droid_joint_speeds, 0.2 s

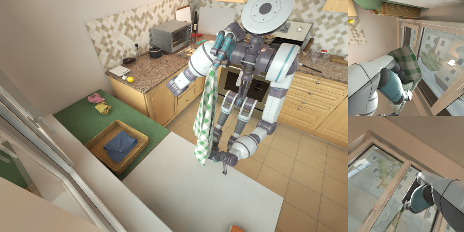R joints 87 13 -37 122 3 -96 39, 668 22 1584, 83 7 -55, 54 6 84, 0, tips 14 50 153, 26 60 154, 9 56 78. L joints 16 10 -16 90 -18 46 -91, 681 83 1041, 57 10 82, -16 99 -1, 16, tips 21 -32 153, 23 -83 155, 9 -54 93. Torso joints 548. Base. Camera 1164 235 1859, -54 -45 -71, -61 79 -4

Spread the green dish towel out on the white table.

[0.00, 0.00, 0.00, 0.01, 0.00, -0.01, 0.00, 1.00, 0.000, 0.000, 0.000, 0.000, 0.000, 0.000, 0.000, 0.000, 0.000, 0.04, 0.00, 0.00, -0.04, 0.00, 0.01, 0.01, 0.93, 0.000, -0.006, 0.000, 0.005, 0.014, 0.000, 0.000, 0.000, 0.000, 0.000, 0.000, 0.000, 0.00]
